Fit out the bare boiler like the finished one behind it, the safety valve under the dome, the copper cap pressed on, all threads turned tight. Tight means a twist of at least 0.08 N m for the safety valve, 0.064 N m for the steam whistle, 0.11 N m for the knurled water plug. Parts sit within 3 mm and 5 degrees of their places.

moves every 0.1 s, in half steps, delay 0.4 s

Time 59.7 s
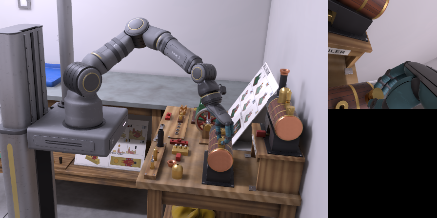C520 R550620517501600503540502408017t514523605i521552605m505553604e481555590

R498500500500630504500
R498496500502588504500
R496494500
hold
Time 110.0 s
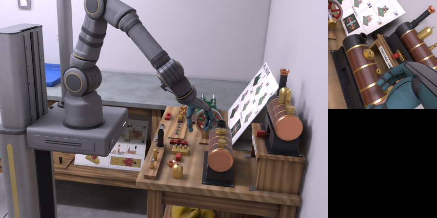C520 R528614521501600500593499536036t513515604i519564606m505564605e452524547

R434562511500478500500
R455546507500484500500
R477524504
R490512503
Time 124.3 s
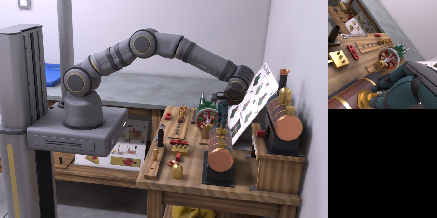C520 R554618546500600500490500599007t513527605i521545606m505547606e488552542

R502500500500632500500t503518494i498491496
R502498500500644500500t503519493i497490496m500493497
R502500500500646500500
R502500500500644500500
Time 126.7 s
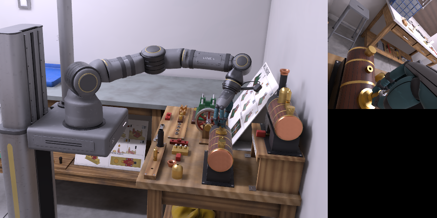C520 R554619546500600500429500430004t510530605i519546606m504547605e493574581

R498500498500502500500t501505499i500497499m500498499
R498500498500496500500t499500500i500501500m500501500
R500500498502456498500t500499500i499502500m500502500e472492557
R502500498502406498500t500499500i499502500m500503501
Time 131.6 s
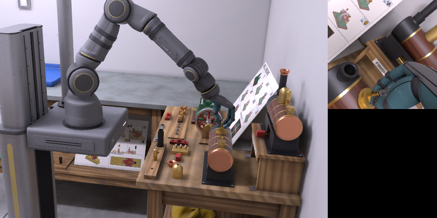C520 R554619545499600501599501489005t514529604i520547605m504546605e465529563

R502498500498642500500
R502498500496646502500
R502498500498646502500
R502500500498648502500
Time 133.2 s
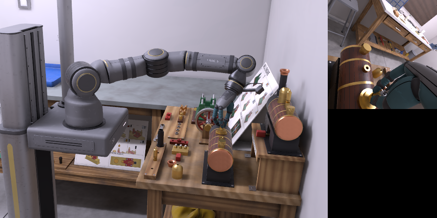C520 R554619546500600500421500438003t514530604i519546605m502544605e496575576

R500498500500366500500t500498500i500503500m499503500
R498496498500354500500t500497500i500506500m499507500e397448620
R498496498498352500500t500498500m500505500
R498498498498352500500t500499500m501504500
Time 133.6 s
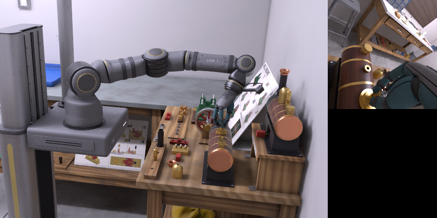C520 R555619545500600500426500432005t513528604i519546605m501545605e495575578

R498500498498354500500i501501501m503502501
R498502496500358500500m503502501
R498502498500372498500
R500502498500386498500m502501500
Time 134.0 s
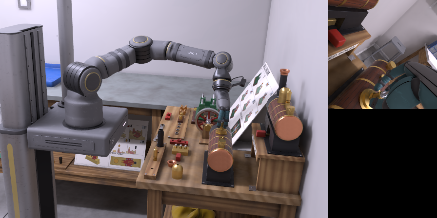C520 R555619545500600501501501400013t513526604i519552605m500551605e479567600

R500498500500396498500m502501500e484408333
R502494500500400498500
R502492498500400498500e498470371
R504492498500396498500i500501500
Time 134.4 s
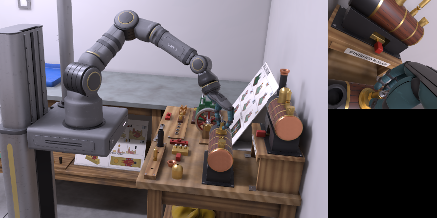C520 R554619545499600501577502436015t513525604i520553606m503553606e468542591

R504494500502382498500
R502498500502368500500
R502500500504356500500
R500500498502352500500
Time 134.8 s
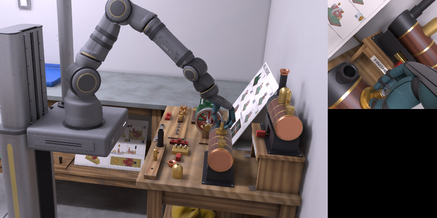C520 R554619546499600500600501493016t513525604i520553606m505554606e466530563

R498502498504352502500
R496502496502368502500t499500501
R496504496502414502500
Rt499500500
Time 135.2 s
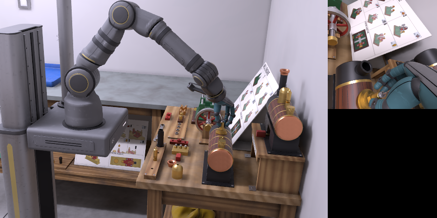C520 R555618546500600498576501565016t513525604i520554606m505554606e473534551

hold
hold
hold
hold
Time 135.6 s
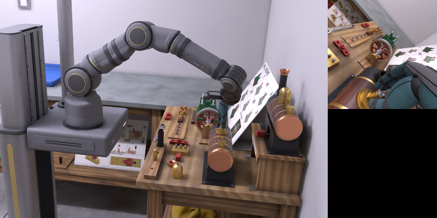C520 R555619546501600500507500600017t513525605i520554606m505554606e486548544

Rt500501500i500498500m500498500
R500500500500504500500t500505500i500494500m500494500
Ri500494500
R500498500500506500500t500505500i500493499m500494499
R500498500500506500500t500499500i500493500m500494500
R500498500500506500500t500499500i500497500m500495500
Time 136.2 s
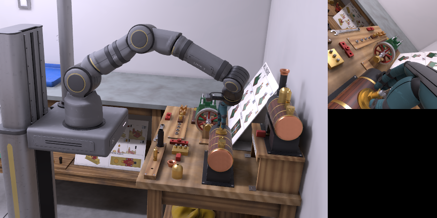C520 R555619546500600500504500600016t512525604i520554606m505553606e486549544

R500500500500506500500t501506499i499498499m500499499
R500500498500514500500t501514496i498496497m500497497
R500500498500554500500t502520492i498494496m500494495
R500500498500598500500t502515495i498495497m500495497
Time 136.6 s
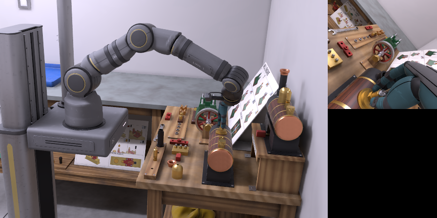C520 R555619546500600500507500600007t512527605i521547606m505547606e486548544

R500498500500632500500t502513496m499494497e425420542
R500498500500644502500t502515495i498494497m499493496
R500498500500646502500t502516494i498492497m499492496
R500500498500644500500t503518493m499491496
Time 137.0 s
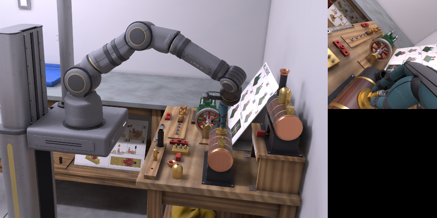C520 R555619546500600500518500598005t512529604i520546606m506547605e484545544

R500500498500630500500
R500502498500614500500
R500504498500602500500t503517494i498491496m500490495e499520627
R500504498500602500500
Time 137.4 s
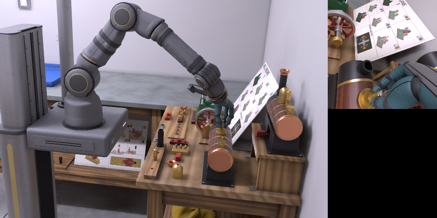C520 R555619546499600500585501552005t512529604i520546605m505547605e471532552

R500500498498608502500
R502498498498620502500
R502496498496632502500
R502496498496642500500
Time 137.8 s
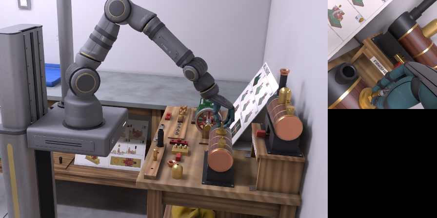C520 R554619545499600501598501481005t512530604i520546606m504547605e465530567

R502498498496646500500
R500498498498646500500
R500498498498646502500
R500498498500634502500
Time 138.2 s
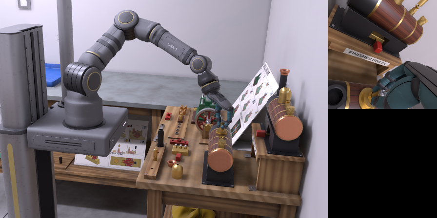C520 R554619545499600502562502421005t512529604i520546605m505547605e469549597

R498500498500612502500
R498500498500592502500
R498500500502580502500
R498500498502558502500
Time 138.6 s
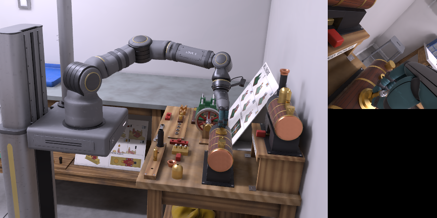C520 R554619545501600501478501403005t510530604i519546605m505548606e483569596

R498498498
Rt506517494i499493497m500489494
hold
hold
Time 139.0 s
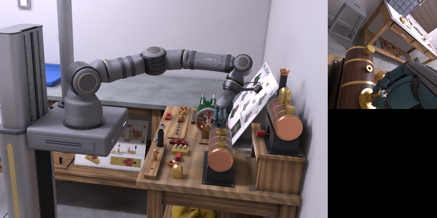C520 R554619546500600499424500435005t510530604i519546605m505548606e495575578

R500498498500502500500t505515495i499494498m499491495e501492490
R500498498500496500500t502506498i499497499m499496498e498484498
R502498498500460500500t499500500i499500500m500501500
R500498498500416500500t500499500i499501500
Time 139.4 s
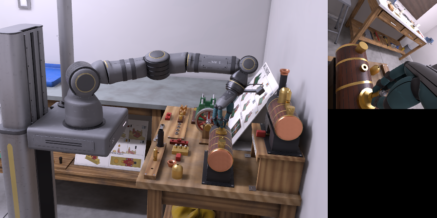C520 R554619546500600500416500445005t511530604i520546605m506548606e497576572

R500498498500380500500t500498500i500502500m500502500
R498498498500364500500t501497500i500502500m500502500
R498498498498356500500t500496500i500504500m500504500
R498498498498352500500i500504500m500504500e400408554
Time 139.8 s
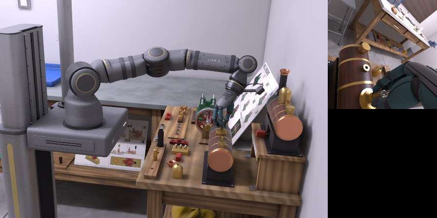C520 R555619545500600500423500436007t510529604i520547605m505549606e496574573

R498500498498352500500t501499500i500504500
R498500498498354500500
R498502498500362500500m500500499
R500504500500374500500t501500500i500501500
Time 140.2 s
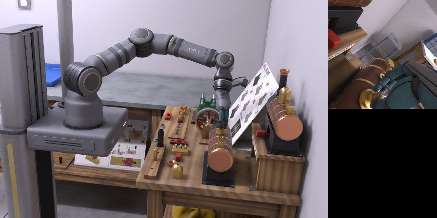C520 R555619545500600501494501400014t511525604i520550605m505552606e482561593

R502502500500384500500
R504496500500394498500e486442348
R504490498500402498500e490466364
R502492496502406498500e498488387
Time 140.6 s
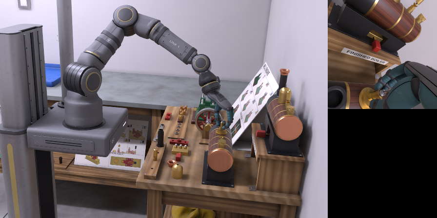C520 R554619545499600501573501432016t512525604i520553605m505554605e468541589

R502494498502396498500e509504396
R504496498504382498500
R504496500504368498500
R504498500504360500500
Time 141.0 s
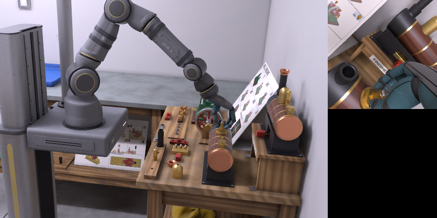C520 R554620546499600499599501490017t512525604i520554605m505554605e465529563

R502498498504356500500
R500500496504356502500
R499500494504390502500
R498502496502440502500
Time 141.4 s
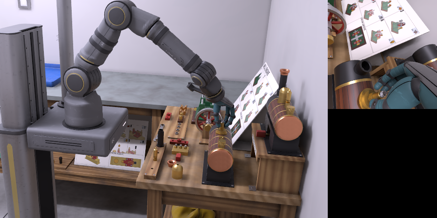C520 R554619546500600498581501559017t512525604i520554605m505554605e468531547

hold
hold
hold
Rt500501500i500499500
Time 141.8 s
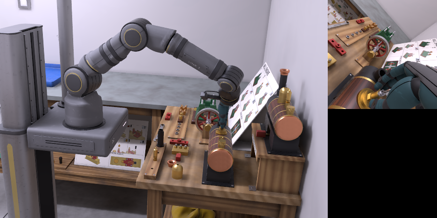C520 R555619546500600500515500599017t512525605i520554605m505554605e481545538

R500498500500504500500t500505500i500495500m500496500
R500498500500506500500i500495500
R500498500500506500500t500505500i500494500m500496500
R500500500502506500500t501500500i500494500m500496500
R500500500500506500500i500494500m500496501
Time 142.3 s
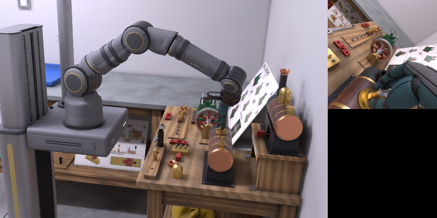C520 R555619546500600500512500599016t512525605i520553605m505554605e483547537

R500500500500506500500i500499499m500496500
R500500498500512500500m500495500
R500500498500552500500t500506499i499495499m500498499
R500500498500596500500t501513496i498492498m500495497
